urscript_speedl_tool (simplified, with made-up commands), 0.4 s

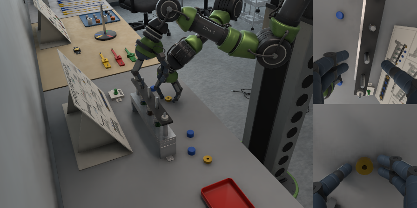R 19 730 1038, 2 100 0, 93 -1 -38, 42, tips 0 -30 146, 12 29 147, -12 29 146. L -40 511 835, 1 100 -1, -90 1 -43, 54, tips 0 36 145, 12 -34 146, -12 -35 147. Base. Camera 1549, -3 59 80, 100 5 0

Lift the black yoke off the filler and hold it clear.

right: speedl(in_tool([0.001, -0.001, 0.000, 0.00, 0.00, 0.00]), a=5)
right: rq_move(171)
right: set_thumb([0.000, 0.000, 0.000])
right: set_index([0.000, 0.000, 0.000])
right: set_middle([0.000, 0.000, 0.000])
left: speedl(in_tool([-0.009, 0.005, 0.147, 0.00, -0.01, 0.04]), a=5)
left: rq_move(146)
left: set_thumb([0.000, 0.000, 0.000])
left: set_index([0.000, 0.000, 0.000])
left: set_middle([0.000, 0.000, 0.000])
set_base([0.000, 0.000, 0.000])
